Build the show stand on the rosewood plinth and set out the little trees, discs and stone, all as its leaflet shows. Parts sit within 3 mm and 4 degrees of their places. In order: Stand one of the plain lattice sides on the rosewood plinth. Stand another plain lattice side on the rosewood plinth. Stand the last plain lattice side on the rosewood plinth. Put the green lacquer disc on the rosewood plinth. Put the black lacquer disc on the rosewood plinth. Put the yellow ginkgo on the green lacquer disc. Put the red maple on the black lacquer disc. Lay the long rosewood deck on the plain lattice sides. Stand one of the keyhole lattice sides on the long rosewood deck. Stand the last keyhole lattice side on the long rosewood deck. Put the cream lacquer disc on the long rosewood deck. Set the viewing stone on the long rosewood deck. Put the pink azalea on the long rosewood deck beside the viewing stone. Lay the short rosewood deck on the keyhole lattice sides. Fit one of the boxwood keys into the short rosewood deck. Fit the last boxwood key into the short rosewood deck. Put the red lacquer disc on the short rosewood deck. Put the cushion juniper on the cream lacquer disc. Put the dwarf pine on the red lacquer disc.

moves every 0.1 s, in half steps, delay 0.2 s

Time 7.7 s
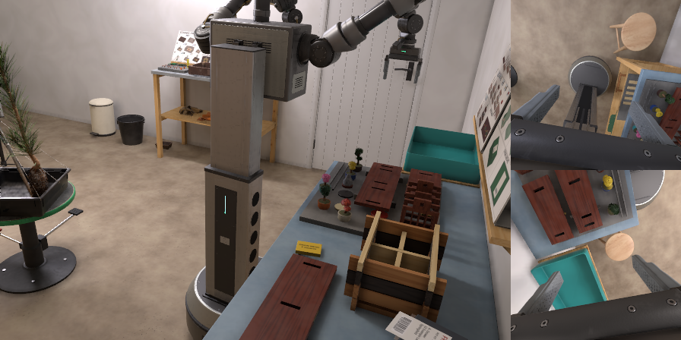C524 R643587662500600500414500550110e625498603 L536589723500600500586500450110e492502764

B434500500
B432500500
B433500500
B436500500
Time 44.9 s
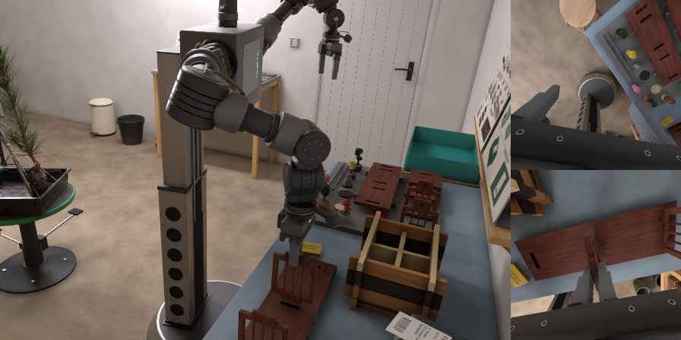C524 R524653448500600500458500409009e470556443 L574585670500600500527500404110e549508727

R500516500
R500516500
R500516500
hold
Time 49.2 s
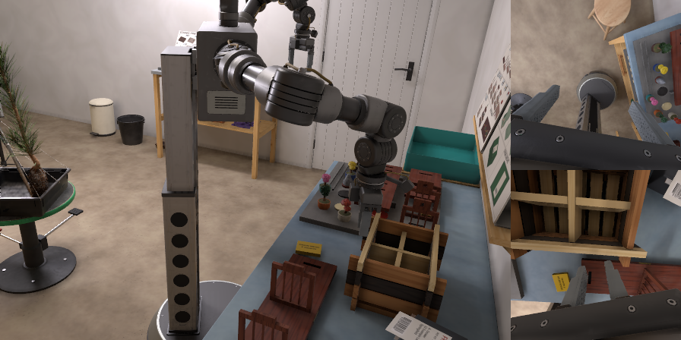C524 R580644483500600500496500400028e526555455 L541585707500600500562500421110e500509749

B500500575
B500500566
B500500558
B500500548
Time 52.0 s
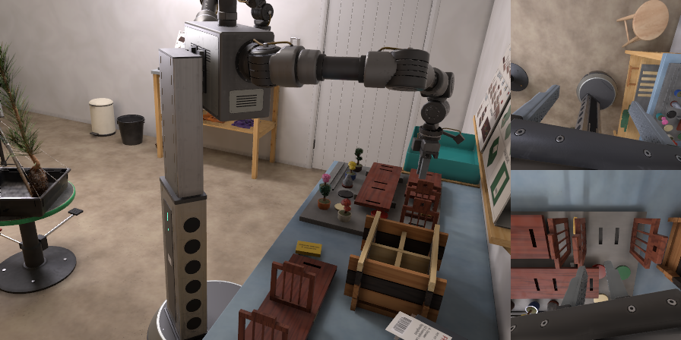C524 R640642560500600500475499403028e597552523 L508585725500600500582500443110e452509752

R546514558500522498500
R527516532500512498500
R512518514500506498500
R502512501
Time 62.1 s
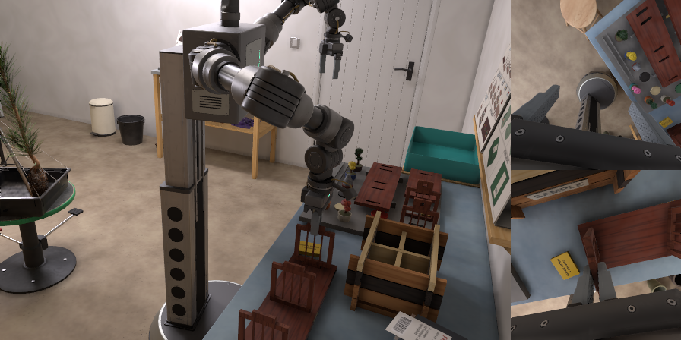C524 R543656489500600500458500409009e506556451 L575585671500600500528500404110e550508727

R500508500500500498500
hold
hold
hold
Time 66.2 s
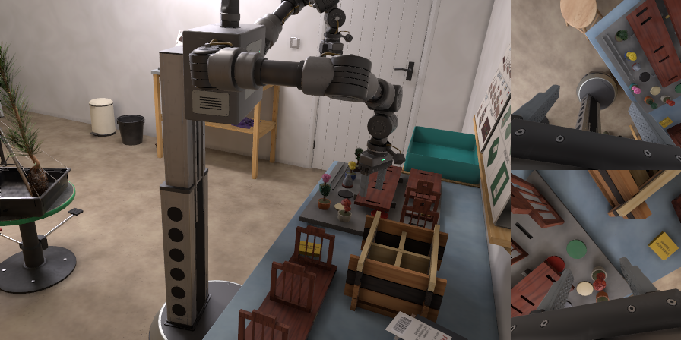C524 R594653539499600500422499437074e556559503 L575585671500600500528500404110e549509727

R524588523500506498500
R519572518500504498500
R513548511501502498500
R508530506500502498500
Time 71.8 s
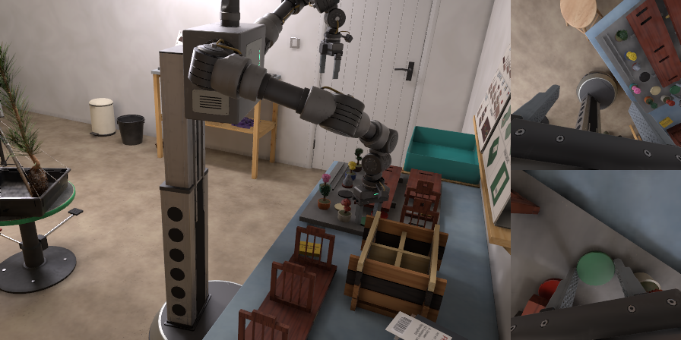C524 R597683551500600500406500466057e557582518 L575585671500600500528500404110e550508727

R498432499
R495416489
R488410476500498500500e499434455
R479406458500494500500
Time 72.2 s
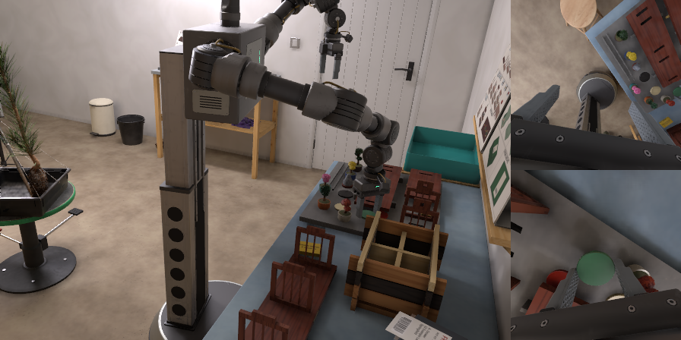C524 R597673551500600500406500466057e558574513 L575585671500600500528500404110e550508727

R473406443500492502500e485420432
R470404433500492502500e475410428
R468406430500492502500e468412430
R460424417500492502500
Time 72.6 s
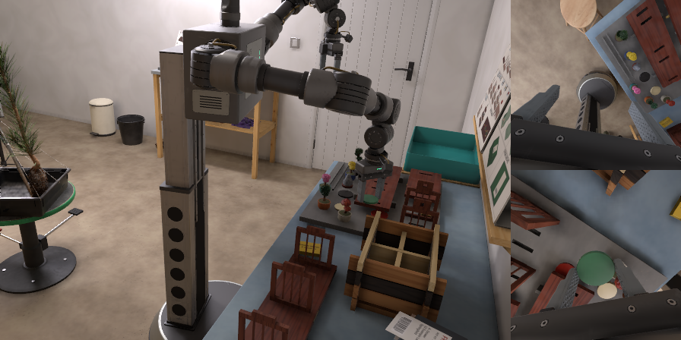C524 R593654542501600500407501462057e554558500 L575585671500600500528500404110e550509727

R455452406499490502500e448446416
R453478396500488502500e445460421
R451494391500488500500e438472419
R449506389500488500500e434488420
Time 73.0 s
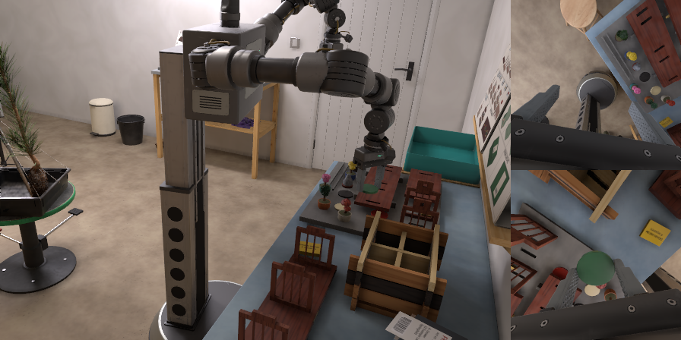C524 R584641524500600500411500455057e545546484 L575585671500600500528500404110e550509727

R452510393500488500500e433504424
R458512410500490502500e440514437
R467510428500492500500
R477508450498494500500
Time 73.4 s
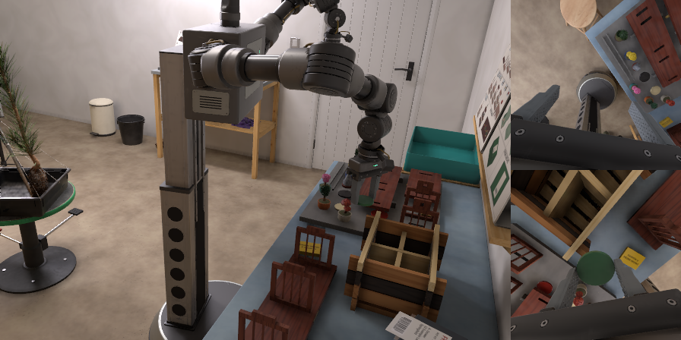C524 R575642503500600500414500448057e532546469 L575585671500600500528500404110e550508727

R486504469498496500500
R494504485
hold
hold
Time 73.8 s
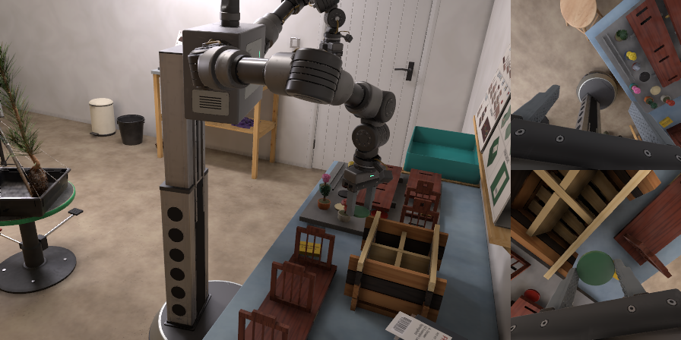C524 R572644496500600500416500446057e527547465 L575585671500600500528500404110e550508727

hold
B500500498
B499500489
B499500471
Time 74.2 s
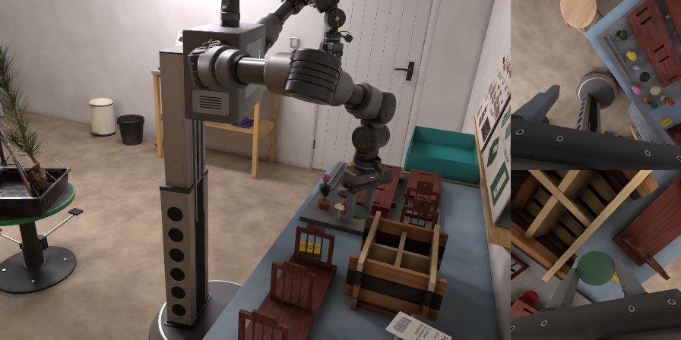C524 R572644495500600500416500446057e527547465 L575585671500600500528500404110e550508727

R498500499 B498500454
R495500495 L499498494 B498500445
L500498492 B497500447
B498500458
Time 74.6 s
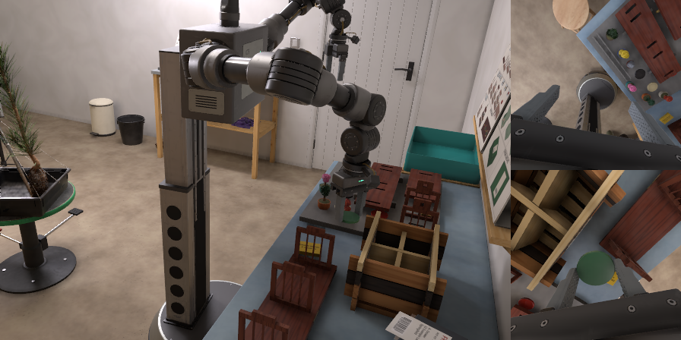C524 R555644483500600500410500457057e510547459 L582585657500600500515500401110e562508718

L499500502 B499500478
R504498507
L502502510
hold
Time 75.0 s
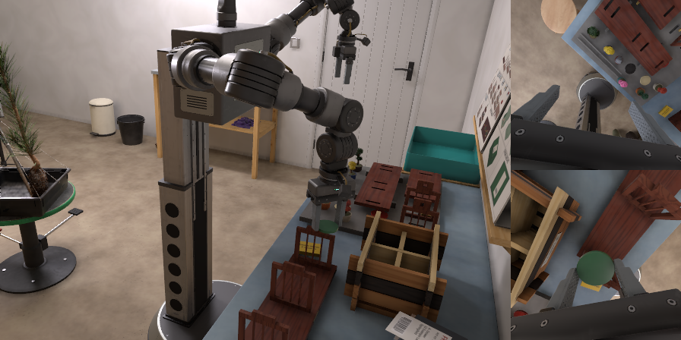C524 R547644477500600500407500463057e498547456 L584585649500600500509500400110e570508709

L500500500
hold
hold
hold
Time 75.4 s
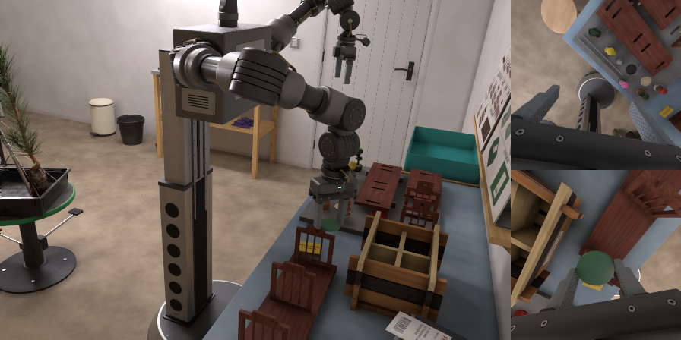C524 R548644478500600500407500463057e499547456 L584585650500600500509500400110e570508710

hold
R494496493
R484494477500496500500
R466494449500494500500
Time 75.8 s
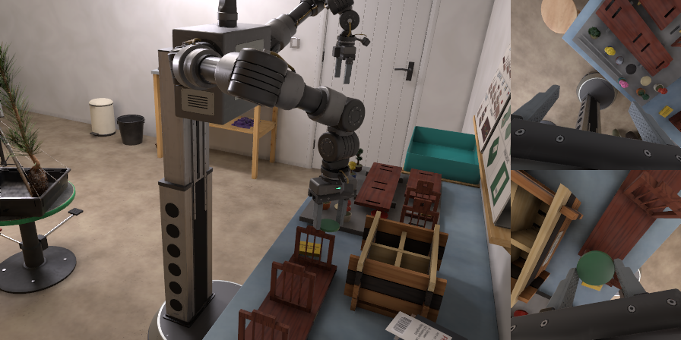C524 R548644478500600500407500463057e498547456 L584585650500600500509500400110e570508710

R452496426500490500500
R441496408500488500500
R435496401500488500500
R435496399500488500500e419496475
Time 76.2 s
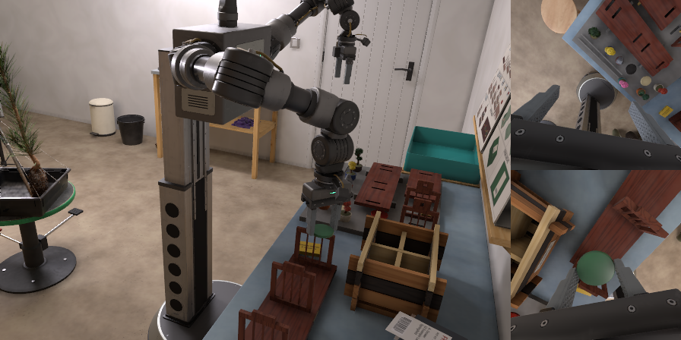C524 R540643465500600500410500457057e487547451 L584585650500600500509500400110e570508710

R432498398500486500500e420496479
R435504401500486500500e432502484
R436520403498488500500
R446550417498490500500e460538490
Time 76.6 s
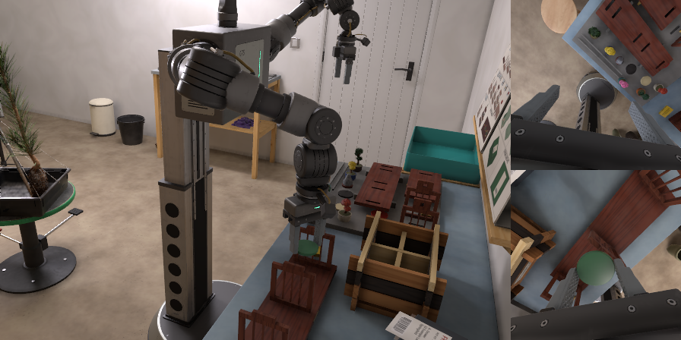C524 R525643443500600500415500448057e472547447 L584585650500600500509500400110e570508710

R455578431498490500500
R469600450500492500500
R477606460
R486598477e511562503
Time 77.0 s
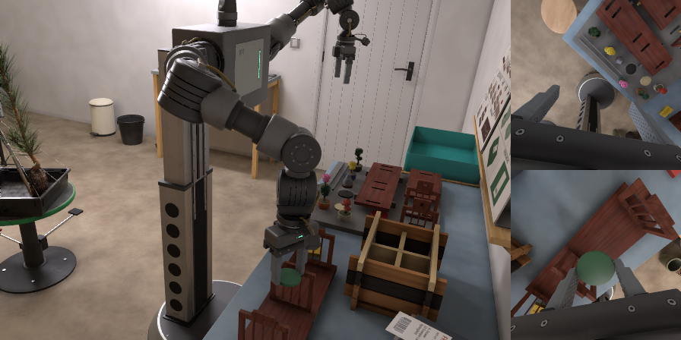C524 R517655431499600500418500443057e467555445 L584585650500600500509500400110e570508710

R491580488498498499500
R497556497
R500536500
hold
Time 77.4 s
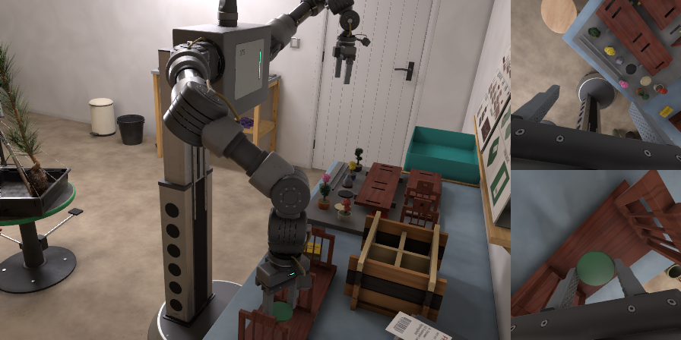C524 R515673427500600500419500442057e470565446 L584585650500600500509500400110e570508710

R500506502
hold
hold
R500500500
R500506500
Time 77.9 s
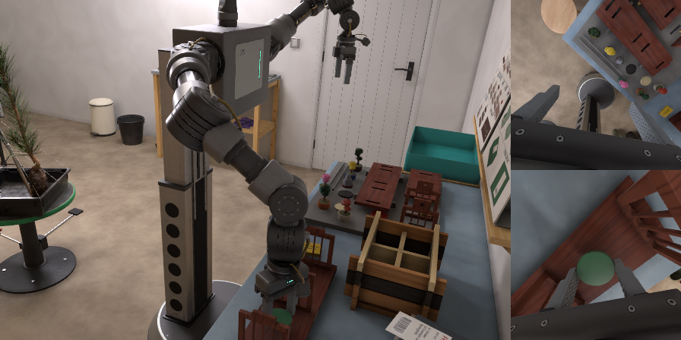C524 R515674428500600499419500442057e470566446 L584585650500600500509500400110e570508710

R500518500
R498528500
R498534500
R498530499
R498522500
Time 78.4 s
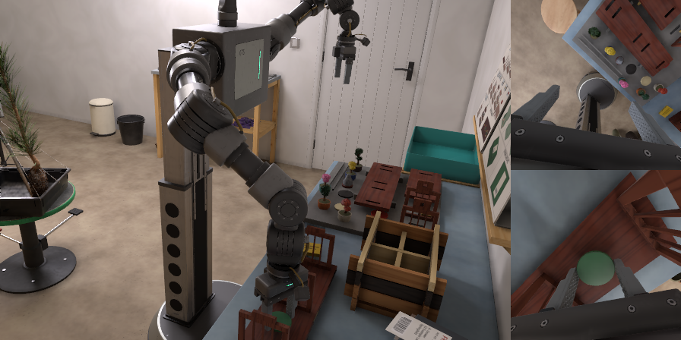C524 R515679427500600500419500442057e472569447 L584585650500600500509500400110e570508710

R500512500
hold
hold
hold
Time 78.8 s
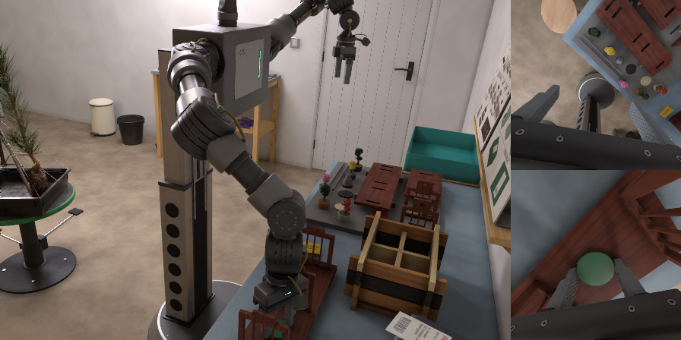C524 R515682427500600500419500442057e473571447 L584585650500600500509500400110e570508710

R500500500502500500513
hold
hold
hold
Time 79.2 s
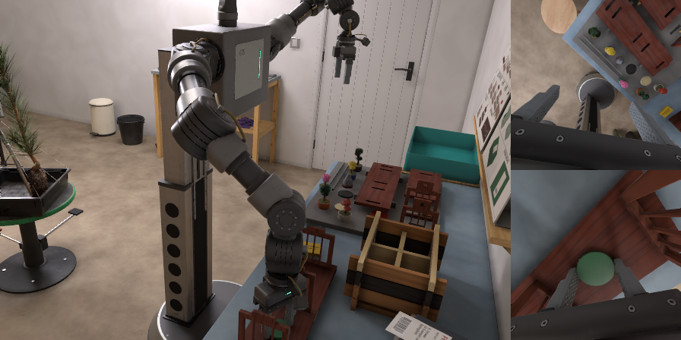C524 R515682427500600500419500442057e473571447 L584585650500600500509500400110e570508710

hold
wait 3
R498488500
R500472500
R500448500
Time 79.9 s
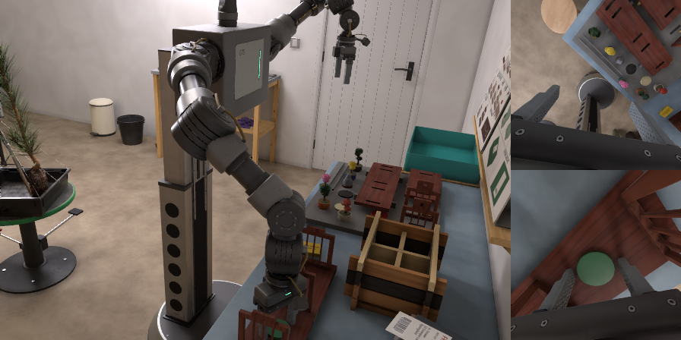C524 R515681427500600500419500442070e472571447 L584585650500600500509500400110e570508710

R500430502500500500504
R501412506
R507404513
R513398526
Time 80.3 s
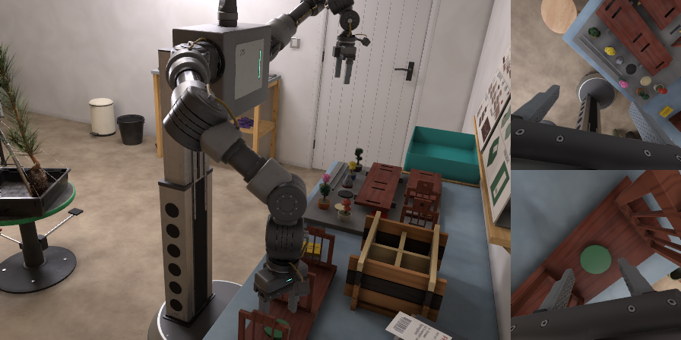C524 R515669428500600500419500442074e467564445 L584585650500600500509500400110e570508710

R521398540e489446499 Le498500500
R531416564
R542440584
R551464601
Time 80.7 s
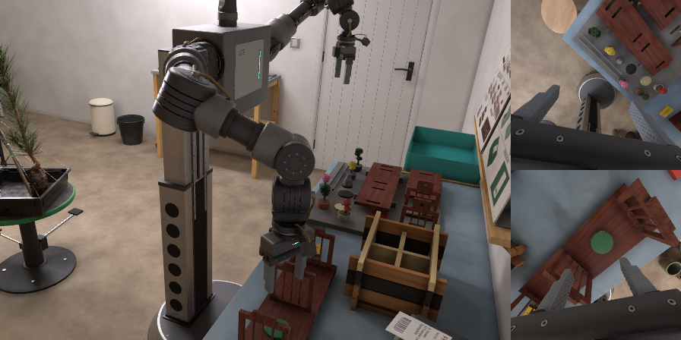C524 R519650435501600500418501442074e464554445 L584585650500600500509500400110e570508710

R554480608
R555488610
R555490610e572490517
R555488610e580488523
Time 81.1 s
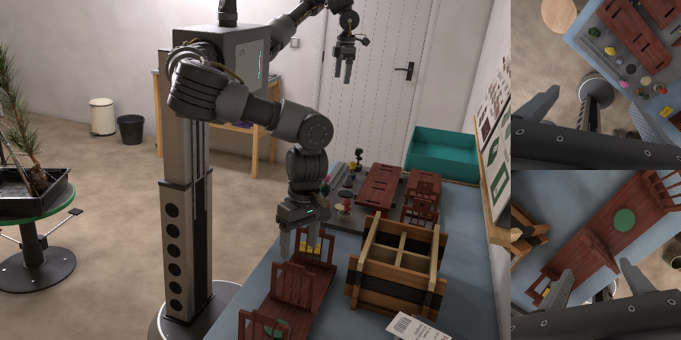C524 R529644455500600500418500442074e473552447 L584585650500600500509500400110e570508710

R554488608e584490528
R553488608e582490531
R555488610e591478541
R555490610e595476550
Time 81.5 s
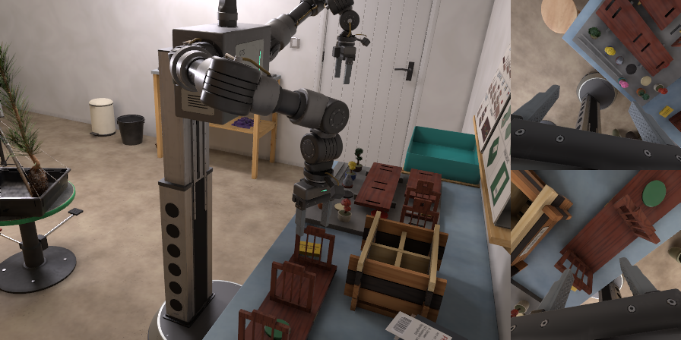C524 R539642477500600500418500442074e489550452 L584585650500600500509500400110e570508710

R554494608e592484553
R553498608e592496561
R553502610
R553504608
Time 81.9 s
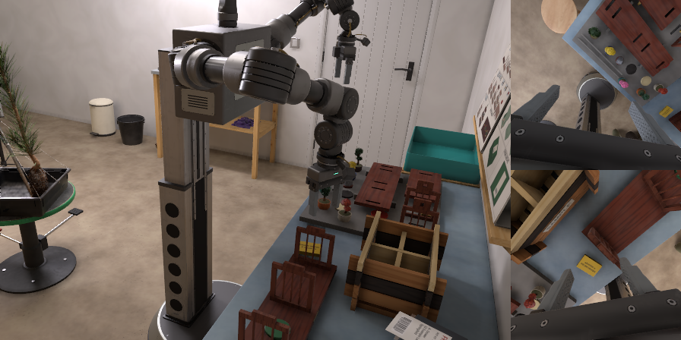C524 R550641498500600500418500442074e508546462 L584585650500600500509500400110e570508710

R554504608
R554504608
R555506610500502500500
R553510608e571510593
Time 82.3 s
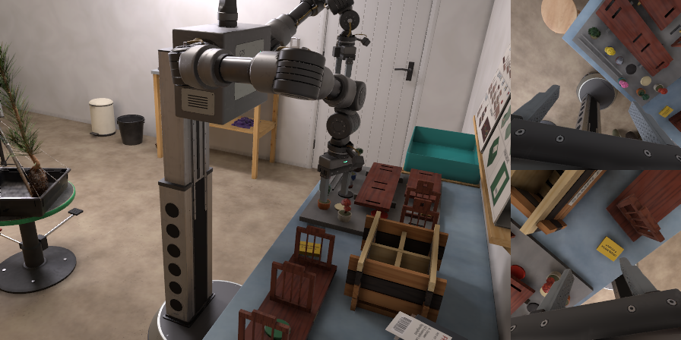C524 R562642522500600500418500442074e525548477 L584585650500600500509500400110e570508710

R552520606e566516597
R548538597e556526589
R540556585
R531564564
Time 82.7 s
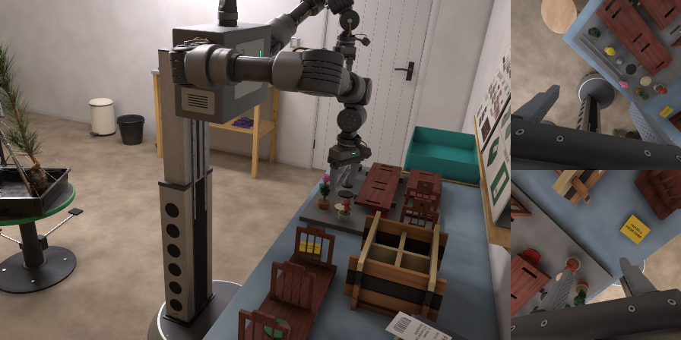C524 R572647542499600500418499443074e538552495 L584585650500600500509500400110e570508710

R522562544
R512548524
R507532513
R503514505
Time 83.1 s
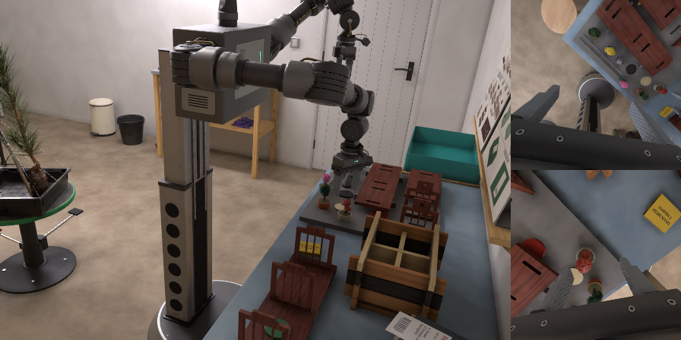C524 R576658550499600500418500443074e543561507 L584585650500600500509500400110e570508710

hold
R500500500
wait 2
B500500505
B500500518
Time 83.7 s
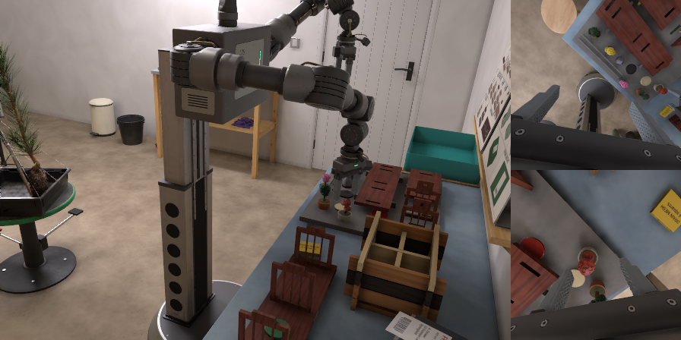C524 R576659551500600500418500443074e543562508 L584585650500600500509500400110e570508710

B500500537
L500500506 B500500553
R500498506 L498500509 B500500562
R500498506 B500500564
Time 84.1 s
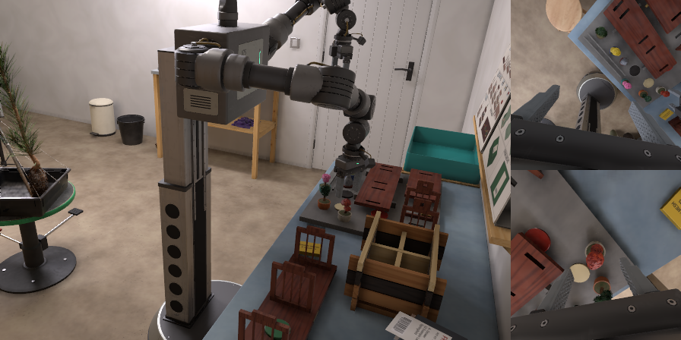C524 R581659560500600500423500436074e552562515 L580585660500600500518500402110e560508719

B500500558
B500500545
B500500525
R500502494
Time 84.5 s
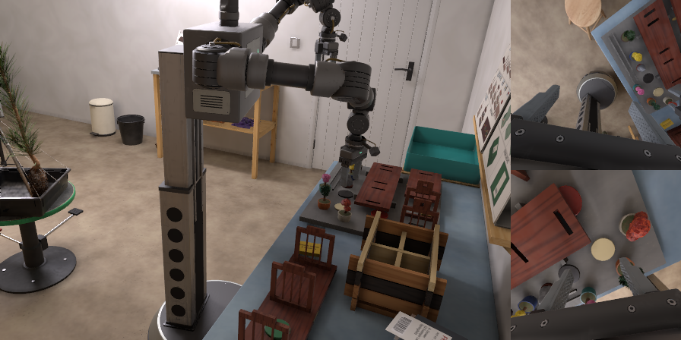C524 R587659582500600500436500423074e565562531 L568585681500600499535499406110e540508733

R500502494 L502500493
hold
L501500498
hold
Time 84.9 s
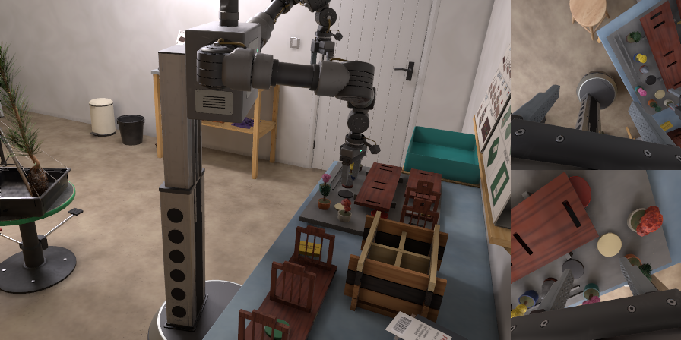C524 R587659582500600500436500423074e566562532 L568585680500600500535500406110e538508734

hold
hold
hold
R502506508
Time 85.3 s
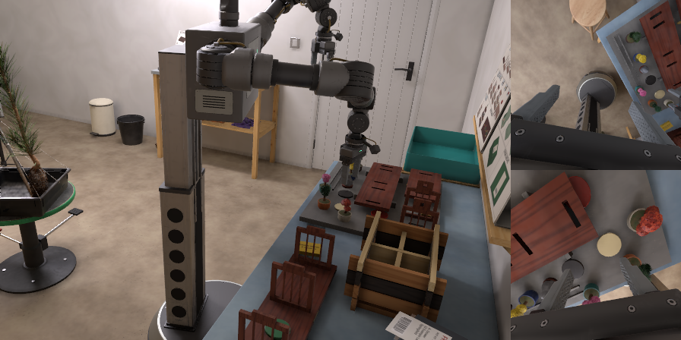C524 R587659582500600500436500423074e566562532 L568585680500600500535500406110e539508734

R503512520
R506526540
R511536557
R513548567
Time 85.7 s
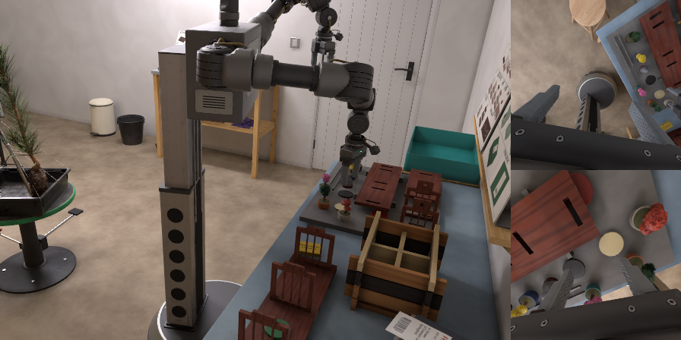C524 R587662586500600500436500423074e566565536 L568585680500600500535500406110e539508734

R514552569
R511550559
R509542543
R504532524
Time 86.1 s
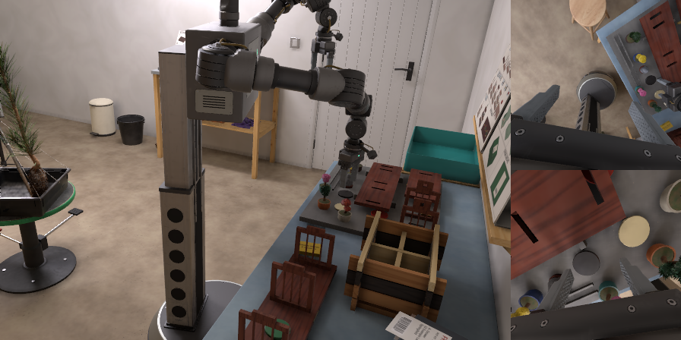C524 R590671599499600500436500423074e564573552 L568585680500600500535500406110e539508734

R501522510
R500512502
hold
hold
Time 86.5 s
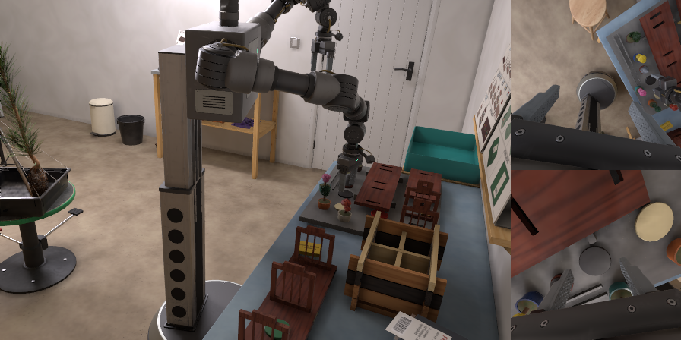C524 R591676602500600500436500423074e563577557 L568585680500600500535500406110e539508734

hold
R498508500
R498516500
R499526502
R500530502
